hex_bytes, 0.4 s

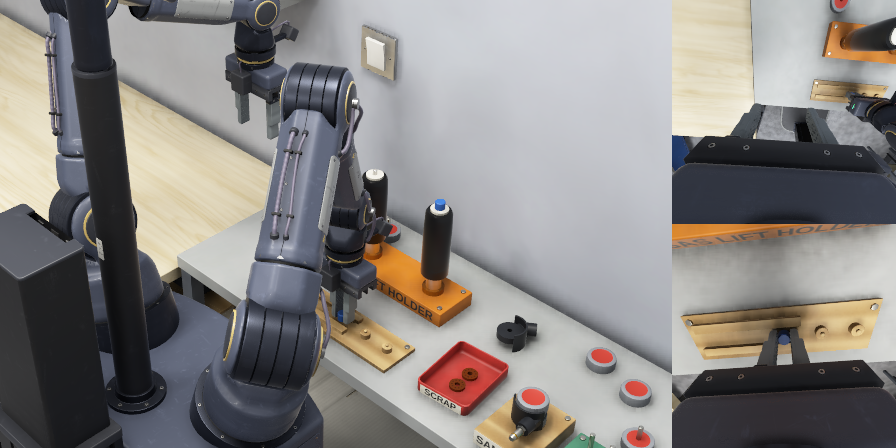R 28 1212 1437, 0 100 0, 71 0 -70, 17. L -125 955 1645, 0 100 0, 71 0 -70, 66. Base. Camera 1240, 1 58 81, 100 -1 0

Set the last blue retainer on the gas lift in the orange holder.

805806421800800800FFF800800800800800800671800800800
